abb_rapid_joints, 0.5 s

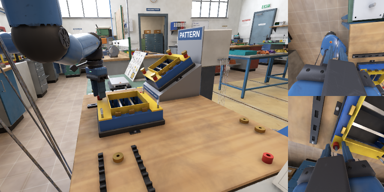R joints -37 -6 101 0 -95 42, 334 -22 93, 0 0 -100, -9 -100 0, 38. L joints 18 -13 122 0 -109 22, 335 299 173, 1 0 -100, 64 -77 1, 22. Torso joints 845. Base. Camera -64 -588 313, 74 58 -34, 60 -80 -4
T_ROB_R: MoveAbsJ [-37.3,-5.9,101.0,-0.1,-95.1,42.4], vmax, fine, tool0;
T_ROB_R: g_MoveTo 37.5;
T_ROB_L: MoveAbsJ [18.5,-13.1,122.2,0.3,-108.6,21.5], vmax, fine, tool0;
T_ROB_L: g_MoveTo 21.7;
Set_torso [845.0];
Set_base [0.0,0.0,0.0];

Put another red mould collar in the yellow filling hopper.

T_ROB_R: MoveAbsJ [-29.2,-9.2,118.2,-1.6,-108.8,38.6], vmax, fine, tool0;
T_ROB_L: MoveAbsJ [18.3,-13.1,122.3,0.3,-108.7,21.7], vmax, fine, tool0;
Set_base [0.1,-0.2,0.0];
